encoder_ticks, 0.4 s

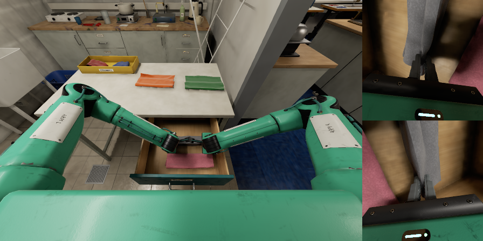R joints 78 34 -124 119 -153 69 20, 485 -140 710, 48 0 -88, 88 0 48, 9. L joints 81 18 -126 112 35 -69 28, 489 51 707, 47 0 -88, -88 0 -47, 9. Torso joints 603. Base. Head 0 52. Camera 131 -1 1387, 62 0 -79, 0 -100 0
2933,2434,641,3403,309,2829,2274,9,2975,2251,611,3327,2450,1262,2362,9,603,0,0,2048,2047,2635

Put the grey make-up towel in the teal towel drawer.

2926,2434,639,3404,299,2835,2280,5,2968,2249,609,3327,2444,1258,2367,6,603,0,0,2048,2048,2635
